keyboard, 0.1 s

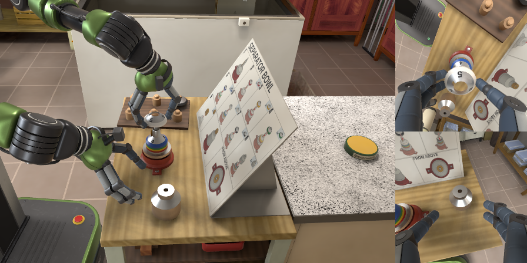R -112 557 533, 68 73 -3, -5 0 -100, 81, tips 0 -50 145, 12 49 146, -12 49 146. L -85 510 707, 0 100 0, 90 0 43, 52, tips 0 35 145, 12 -34 147, -12 -35 146. Base. Camera 651, 3 61 79, 100 -4 0

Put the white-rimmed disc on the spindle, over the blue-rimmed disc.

R> x1 L> d1 f11 w1 x15
